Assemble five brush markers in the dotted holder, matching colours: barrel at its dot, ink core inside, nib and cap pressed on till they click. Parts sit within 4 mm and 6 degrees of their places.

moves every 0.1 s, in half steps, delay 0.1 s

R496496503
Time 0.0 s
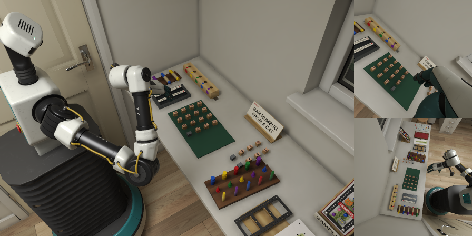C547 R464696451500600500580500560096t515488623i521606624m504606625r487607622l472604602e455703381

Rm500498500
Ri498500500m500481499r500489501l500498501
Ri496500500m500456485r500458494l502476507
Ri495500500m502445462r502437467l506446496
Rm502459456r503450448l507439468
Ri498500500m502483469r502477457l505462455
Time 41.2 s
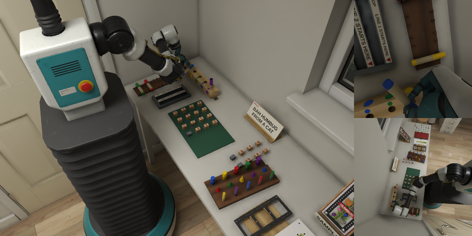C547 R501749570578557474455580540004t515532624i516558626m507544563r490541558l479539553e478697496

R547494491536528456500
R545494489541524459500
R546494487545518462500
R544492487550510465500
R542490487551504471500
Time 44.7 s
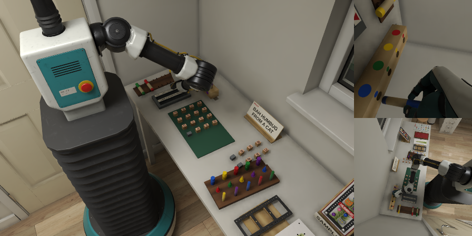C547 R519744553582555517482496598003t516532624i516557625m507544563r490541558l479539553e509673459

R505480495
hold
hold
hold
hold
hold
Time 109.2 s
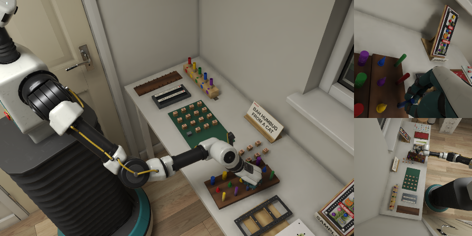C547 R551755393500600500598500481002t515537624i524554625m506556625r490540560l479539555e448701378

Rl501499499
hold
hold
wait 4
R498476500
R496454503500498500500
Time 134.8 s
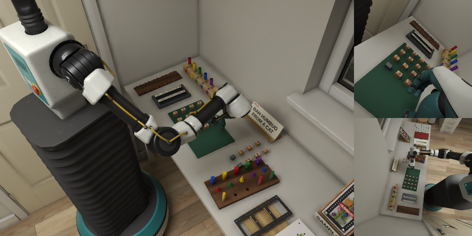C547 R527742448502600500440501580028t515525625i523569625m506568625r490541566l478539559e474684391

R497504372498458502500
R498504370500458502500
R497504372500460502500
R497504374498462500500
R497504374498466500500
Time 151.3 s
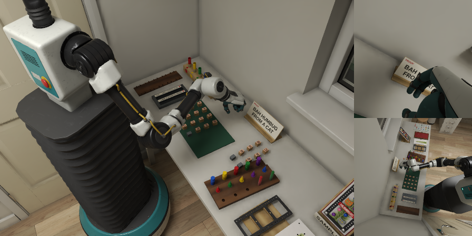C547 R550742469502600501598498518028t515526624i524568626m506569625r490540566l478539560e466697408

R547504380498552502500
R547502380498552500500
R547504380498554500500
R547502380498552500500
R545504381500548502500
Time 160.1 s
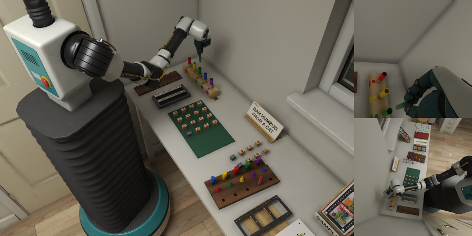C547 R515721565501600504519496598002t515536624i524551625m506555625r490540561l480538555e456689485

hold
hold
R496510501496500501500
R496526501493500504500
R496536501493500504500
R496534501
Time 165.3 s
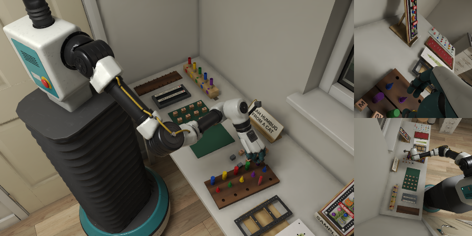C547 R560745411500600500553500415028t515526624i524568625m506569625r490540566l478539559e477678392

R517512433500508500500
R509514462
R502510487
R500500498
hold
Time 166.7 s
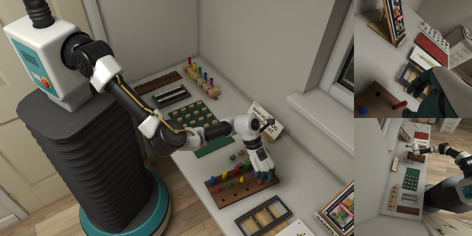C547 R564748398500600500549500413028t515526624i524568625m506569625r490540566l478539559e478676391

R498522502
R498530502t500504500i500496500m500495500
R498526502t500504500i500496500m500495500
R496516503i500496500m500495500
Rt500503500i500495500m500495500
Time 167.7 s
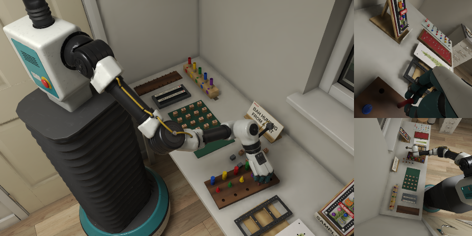C547 R564755398500600500549500413004t515535625i524555626m506554626r490540566l478539559e476683397

Rt500504499i499498499m500499499
Rt501509497i499498498m499498498r500500497l500500498
Rt502513496i499498498m499498498l501500497
Rt501510497i499496498m500497498r500500497
hold
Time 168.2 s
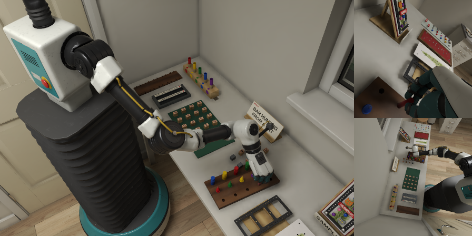C547 R564755398500600500549500413001t515538623i524556625m506552624r490540563l479539557e476683397

Rt501506498i498494498m500498499l501499499
Rm500499500
Rl501499499
Rm501500500l501500498
Rm500501500
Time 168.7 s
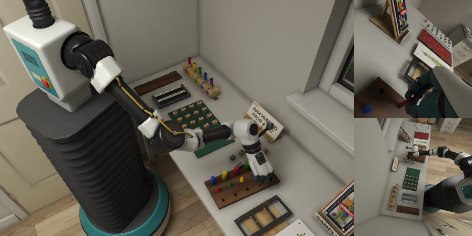C547 R564755398500600500549500413001t515538624i524556626m506552625r491540563l480538555e476683397

hold
hold
hold
hold
R498478500
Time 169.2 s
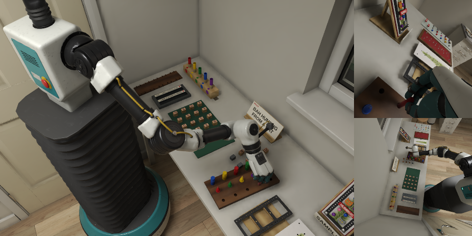C547 R564755398500600500549500413001t515538623i524556626m506553625r491540562l480538554e476683397

R499458504
R498434521500498498500
R497424544500492500500
R495428578500480500500
R495446605500470500500
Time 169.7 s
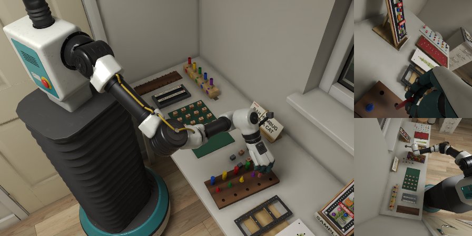C547 R564741406500600500554500416001t515538623i524556626m506553625r491540562l480538554e479673390

R496460621500458500500
R494470624500450500500
R491472626500446500500
R488474623500446498500
R486472625500444498500
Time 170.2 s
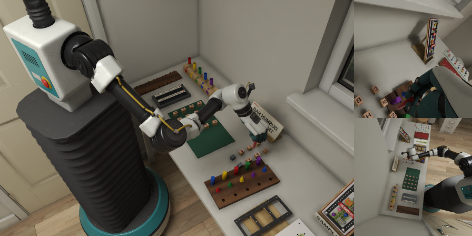C547 R562733437501600500584499446001t515538623i524556626m506553625r491540562l480538554e477684399

R482472624502444500500
R478472623502446500500
R475472619500446498500
R471472620500444498500
R467472619500444498500
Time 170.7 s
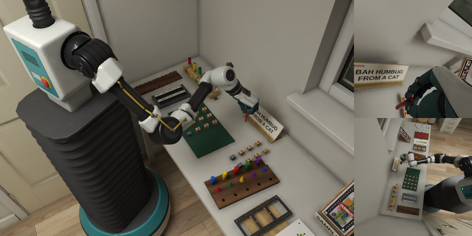C547 R557727469502600500600498492001t515538623i524556626m506553625r491540562l480538554e473695416

R459472618502444500500
R454472615502446500500
R449472612500446500500
R445474611500446498500
R442474609502452498500
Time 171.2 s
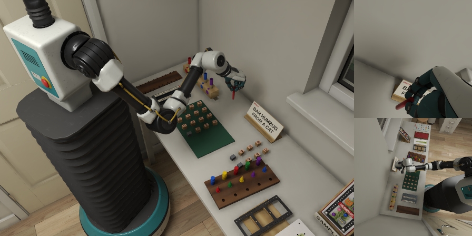C547 R546720498502600501592498539001t515538623i524556626m506553625r491540562l480538554e468701436

R442474608502460500500
R446478599500472500500
R453484583500484500500
R467496558
R480506533
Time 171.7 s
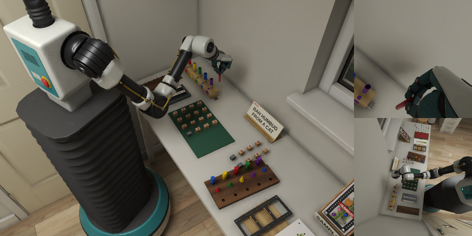C547 R534716521502600502581497558001t515538623i524556626m506553625r491540562l480538554e460702458

R490506512
hold
R498498498
R498498498500498500500
hold
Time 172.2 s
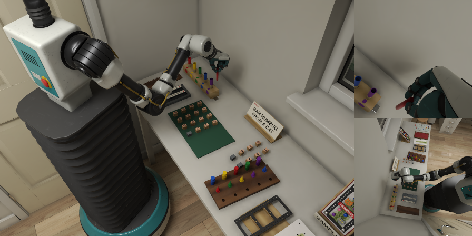C547 R533718523502600502581497559001t515538623i524556626m506553625r491540562l480538554e458703459

hold
B500500505
B501500519
B502500537
B502500550
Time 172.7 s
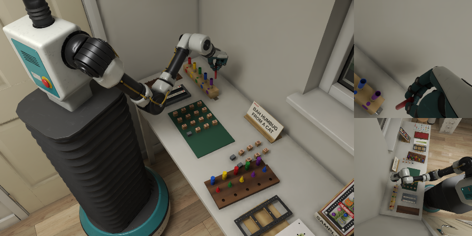C547 R529718531502600503577497563001t515538623i524556626m506553625r491540562l480538554e459703463

B502500552
B502500543
B501500527
hold
hold
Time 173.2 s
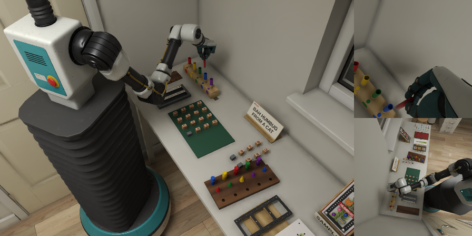C547 R520718550502600502568497573001t515538623i524556626m506553625r491540562l480538554e458703473

hold
hold
hold
hold
hold
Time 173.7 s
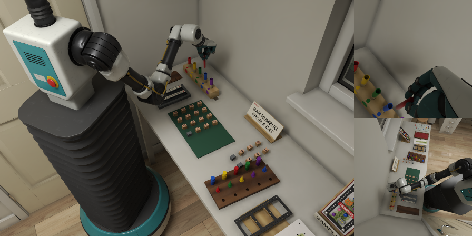C547 R520718549501600502569497573001t515538623i524556626m506553625r491540562l480538554e458703473

hold
R489496516500498500500
R479496537500492500500
R464496566500476500500
R455496589500460498500
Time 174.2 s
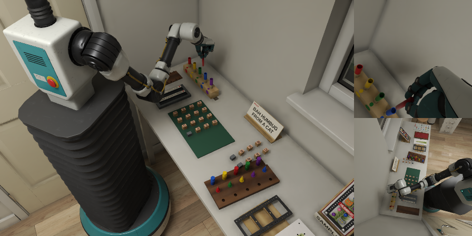C547 R516718557501600502563498578001t515538623i524556626m506553625r491540562l480538554e456701479

R448496606502448498500
R445496611502444498500
R448498604502448500500
R453502593502458500500
R468508564502474500500
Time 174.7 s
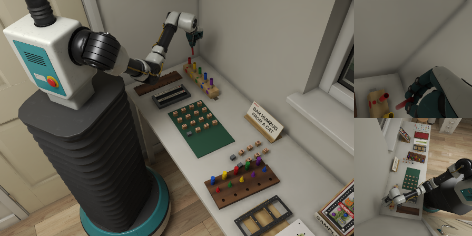C547 R504718584501600503524497597001t515538623i524556626m506553625r491540562l480538554e454690496

R479512537
R490510512
hold
R498498498500500500500
hold
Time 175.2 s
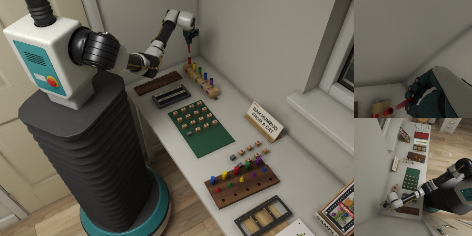C547 R501721588501600503519496598001t515538623i524556626m506553625r491540562l480538554e453687499

hold
R500512498501500504500
R501526496503500505500
R501536494503500505500
R499534496
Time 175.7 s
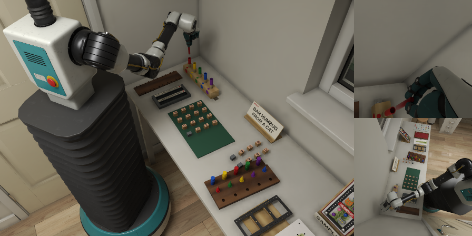C547 R502727588497600505519496598001t515538623i524556626m506553625r491540562l480538554e454688498

R498526498500500502500
R496520499
R496518499
R498520498
R498526498
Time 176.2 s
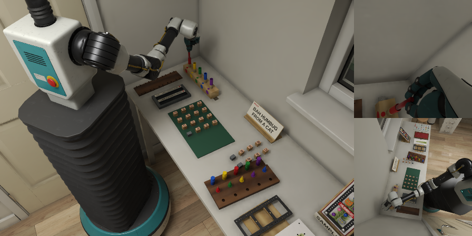C547 R502733588496600505519496598001t515538623i524556626m506553625r491540562l480538554e454689497

R498530498
R498532498
R498532498
R498528498
R498522498
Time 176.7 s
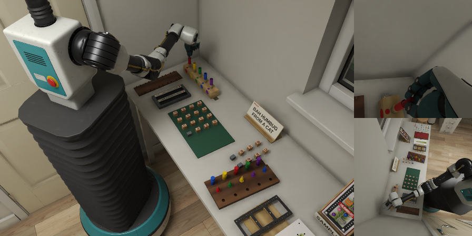C547 R502741588496600505519496598001t515538623i524556626m506553625r491540562l480538554e455689497

R498510500
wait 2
R496496499
hold
Rt501503499i499497499
R498494498t499500500i500499500
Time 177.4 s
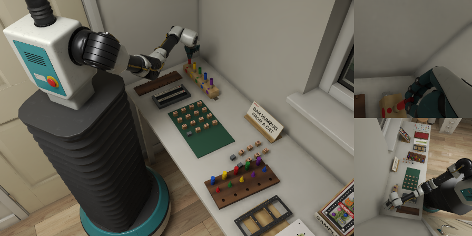C547 R502743588496600505519496598001t515538623i524557626m506553625r491540562l480538554e455689497

R499486496t500498500i500502500m500502500
R501474494t500496500i500504500m500505500
R509470476500502500500t500489500i500511499m500514500r500500501l500500501
R524472448500506500500t501488500i500514499m500519500r500500502l499500503
R539482421500512500500
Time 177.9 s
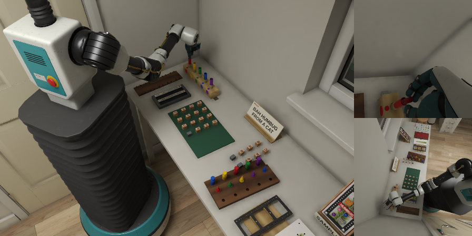C547 R505738581497600505522496597027t515527624i524570625m506569625r491540564l479538556e455692493

R550492402500520500500t500495501i500504500m500505501r500500502l500500503
R552502394498526500500t500498501i500499501m500499501l500501502
R554506391498532500500r499500501l500500501
R552506394498534500500i500498500m500498500l500501501
R554506393496534499500
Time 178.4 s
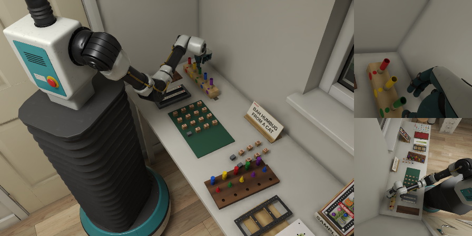C547 R519739554498600505546497589031t515524625i524570626m506570625r490540565l479539559e460703471

R556504391496534499500r500500501
R554504391498534500500
R554506391498534500500
R554506393498534498500
R554506393498534498500
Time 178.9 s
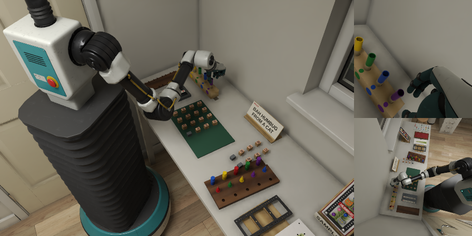C547 R534741526499600503571498571031t515524625i524569625m506570625r490540566l479539559e468704446

R554504393498534500500
R552504394498532500500
R554506393498530498500
R551508400498524498500
R545508411498516500500
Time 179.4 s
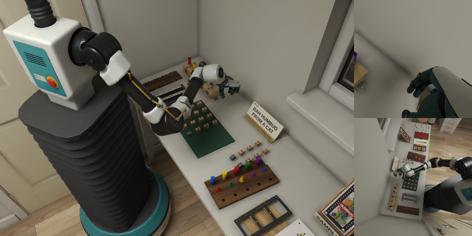C547 R547743501500600502585499552031t515524625i524569625m506570625r490540566l479539559e478695422

R535512430498510500500
R522516455
R510514478
hold
R500500500
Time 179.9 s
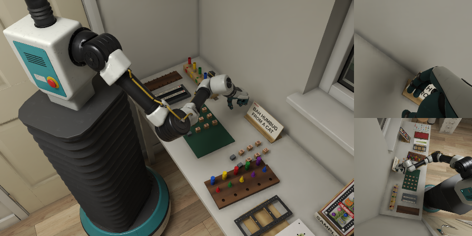C547 R552747490500600502587499548031t515524625i524569625m506570625r490540566l479539559e481689414

hold
hold
B500500499
B497500489
B492499472
B487498455
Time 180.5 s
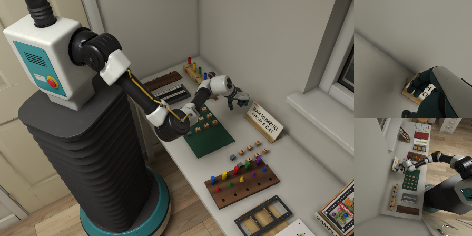C547 R553747487500600501589500546031t515524625i524569625m506570625r490540566l479539559e479689410

B485498445
B484499443
B486499451
B490499465
B496499483
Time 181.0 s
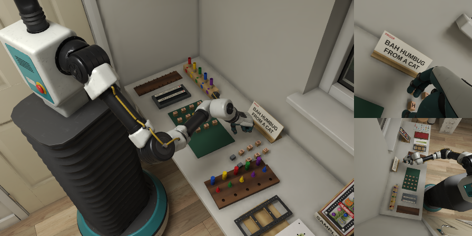C547 R550747444500600502596499528031t515524625i524569625m506570625r490540566l479539559e464689387

hold
hold
hold
hold
hold
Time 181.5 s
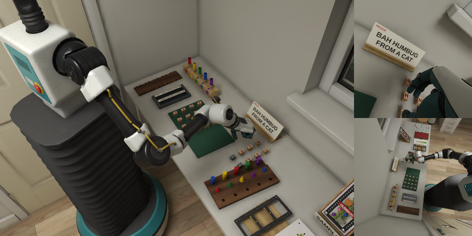C547 R551747444500600501596500527031t515524625i524569625m506570625r490540566l479539559e464689387

hold
hold
hold
R504500487
R508502468500504500500
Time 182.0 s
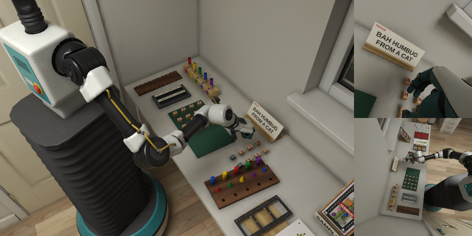C547 R551747444500600501596499527031t515524625i524569625m506570625r490540566l479539559e464688386

R514504440500512500500
R518508419498520500500
R523510402498528500500
R526512395498532500500
R523512403498528500500
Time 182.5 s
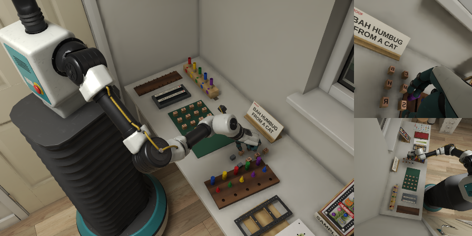C547 R556750422500600501600500509031t515524625i524569625m506570625r490540566l479539559e467678377

R520514416498522500500
R513518442
R506518468
R502510489500502500500
hold
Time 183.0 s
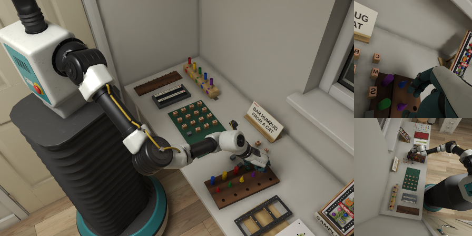C547 R560755408500600500600500499031t515524625i524569625m506570625r490540566l479539559e467677375

hold
hold
R498516498498500498500t500505500i500495500m500495500
R495536497
R496546499t500505500i500495500m500495500
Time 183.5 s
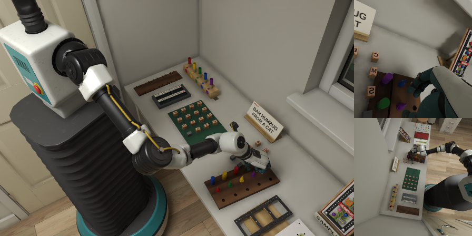C547 R560757408500600500600500498026t515526625i524567625m506567625r490540566l479539559e465681378

R498542502t500505500i500495500m500495500
R498526502t500505500i500495500m500495500
Rt500505500i500495500m500495500
Rt500505500i500495500m500495500
Rt500505500i500495500m500495500
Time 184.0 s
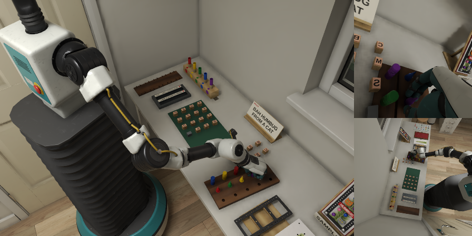C547 R560765408500600500600500498011t515534625i524559625m506560625r490540566l479539559e464686383

Rt500505500i500494500m500495500
Rt500502499i499499499m500499499
R498496502t500506498i499498499m500498498r500500499
Rt501511496i499496498m500496497r500500497l500500498
Rt501513496i499494498m500495498l501500497
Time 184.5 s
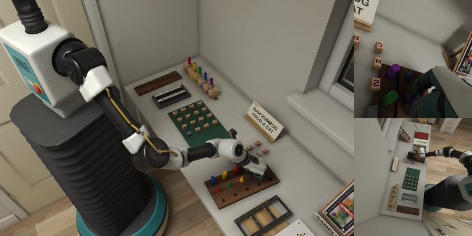C547 R560765408500600499600500498006t515536625i524557626m506557625r490540566l479539559e464686383

Rt501511496r500500497
Ri498493498r500500497l501501498
R498486502m500495498r500500497l501500498
R498468502r500500497l500500498
R495448515500498500500
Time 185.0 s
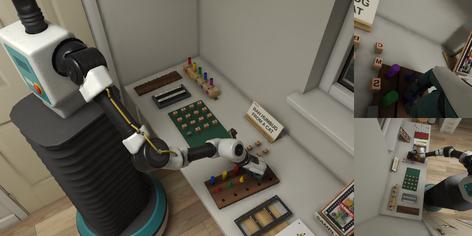C547 R560762408500600500600500498004t515537624i524557626m507556625r490540561l479540555e464684381

R487432539500496500500r500501497l500500498
R480432571500490500500
R473446601500484500500t502511497m499495498r500501498l500501498
R471462620500476500500
R470470626500470500500r500501498l500501499
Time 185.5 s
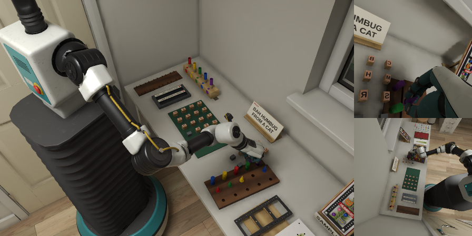C547 R556749424501600500600499507004t515537624i524556626m506556625r490541558l478540552e466681379

R468474625500468500500
R468474625500466500500
R470474624502466500500m500496498r499502499l500501499
R470474624502466500500
R468474625500466500500
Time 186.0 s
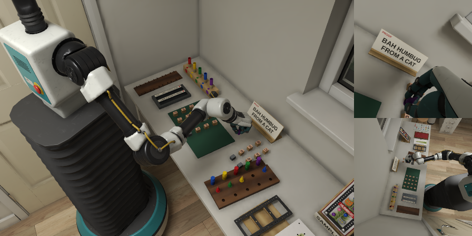C547 R548743456501600500594499535004t515537624i524557626m506556625r490542556l478542551e463696397

R468474625500466500500
R468474625502466500500
R470476622502466500500
R470474622502466498500
R470474622500468498500
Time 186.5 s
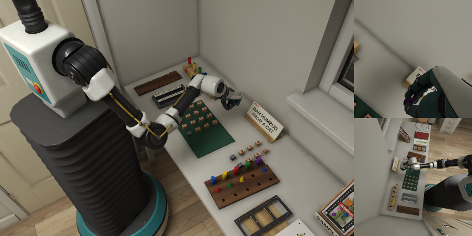C547 R541737488501600501579499561004t515537624i524557626m506556625r490543556l478542551e460704425

R468474623500468500500
R468474623500466500500
R468474623502468500500
R468474623502474500500
R468480615502480500500
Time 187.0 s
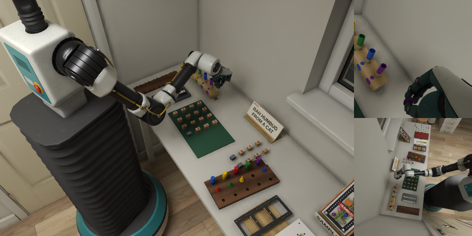C547 R533732520501600502558498581004t515537624i524557626m506556625r490543556l478542551e458699454

R471490602500488498500
R479504576500494498500
R486516544
R493520518
R496510503502500500500
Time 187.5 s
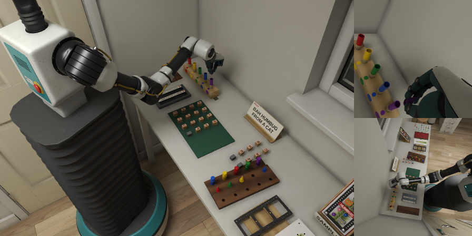C547 R528733540501600501552498586004t515537624i524557626m506556625r490543556l478542551e456694467

hold
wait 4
R498496498
hold
hold
R498498498
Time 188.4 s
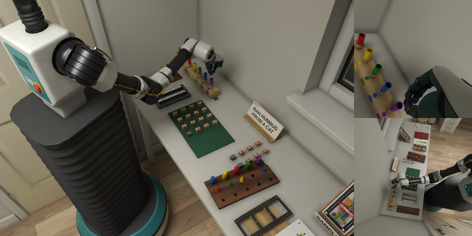C547 R528734540501600502552497586004t515537624i524557626m506556625r490543556l478542551e455694467

hold
hold
R496506501502500500500
R496516501505500497500
R496522499505500497500
R498522498t501510497i499492497m500497499
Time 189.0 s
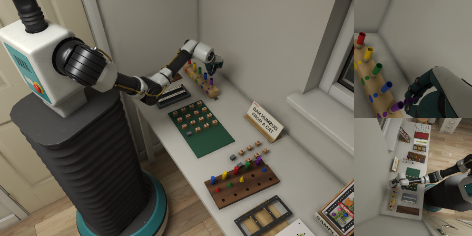C547 R528737540502600504552495586004t515537624i524557626m506556625r490543556l478542551e455695465

R498520500502500500500
R498518500
R498512500t501507498i498495498m500498499
R498510498
R495512497
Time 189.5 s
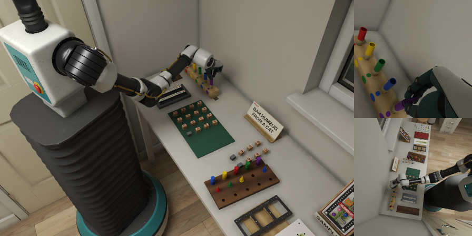C547 R528742540503600505551494586004t515537624i524556626m506556625r490543556l478542551e455696465

R493516497
R493514497
Rt501509497i499494498
Rt501511497m500497500
Rt501511496i499493497
